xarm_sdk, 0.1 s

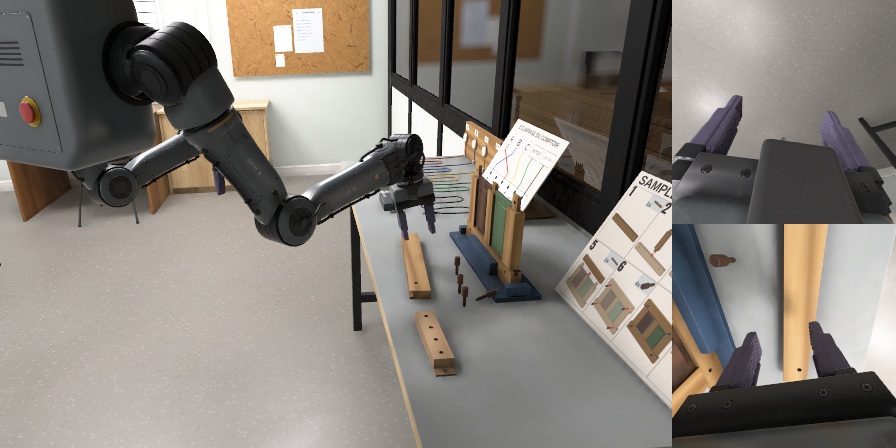R 550 -459 83, 9 -15 -98, -60 78 -17, 57. L 533 103 113, 0 0 -100, 0 -100 0, 94. Base. Camera -568 -884 578, 80 47 -37, 50 -87 -4
right.set_servo_cartesian([549.7, -458.6, 83.3, -170.0, -1.0, -142.6])
right.set_gripper_position(513)
left.set_servo_cartesian([533.1, 102.5, 112.8, -179.9, 0.0, 0.0])
left.set_gripper_position(850)
base.move(0.0, 0.0, 0.0)

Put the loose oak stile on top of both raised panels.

right.set_servo_cartesian([550.8, -448.7, 65.5, -178.2, 0.0, -151.1])
left.set_servo_cartesian([533.0, 102.2, 112.8, -180.0, 0.0, 0.0])
base.move(0.1, 0.0, 0.0)
